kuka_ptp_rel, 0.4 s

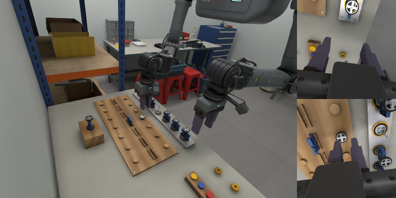R joints 4 4 -44 96 39 -99 95, 368 -43 71, -1 0 -100, -100 1 1, 20. L joints -23 8 -12 127 11 -103 -88, 288 215 121, 0 0 -100, -100 1 0, 60. Torso joints 568. Base. Camera 702 441 481, -49 -69 -53, -84 53 9

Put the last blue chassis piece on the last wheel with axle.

R: PTP_REL {A1 6.10, A2 -7.24, A3 8.50, A4 -12.75, A5 -3.27, A6 3.81, A7 -5.20}
L: PTP_REL {A1 -0.06, A2 0.01, A3 0.00, A4 0.03, A5 0.01, A6 0.01, A7 0.00}
